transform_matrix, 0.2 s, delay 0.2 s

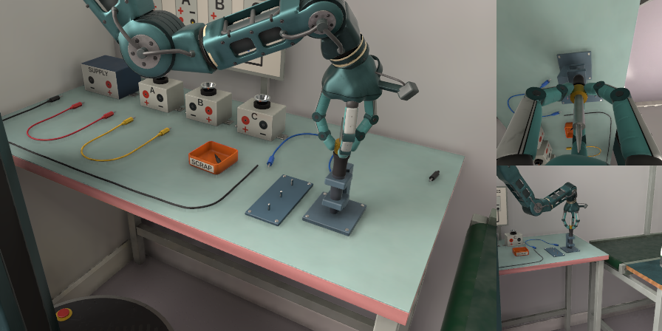R 577 -131 953, 0 0 -100, -95 -31 0, 20, tips 0 -19 152, 15 9 151, -16 9 152. Camera 329 -806 1320, 11 86 -51, 99 -12 2
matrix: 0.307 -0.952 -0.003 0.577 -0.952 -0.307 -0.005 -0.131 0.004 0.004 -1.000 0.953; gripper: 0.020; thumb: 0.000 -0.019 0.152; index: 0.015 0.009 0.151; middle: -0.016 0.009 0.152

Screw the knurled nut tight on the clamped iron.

matrix: -0.087 -0.996 0.002 0.579 -0.996 0.087 0.001 -0.131 -0.001 -0.002 -1.000 0.954; gripper: 0.005; thumb: 0.000 0.001 0.142; index: -0.006 -0.003 0.138; middle: 0.006 -0.004 0.137
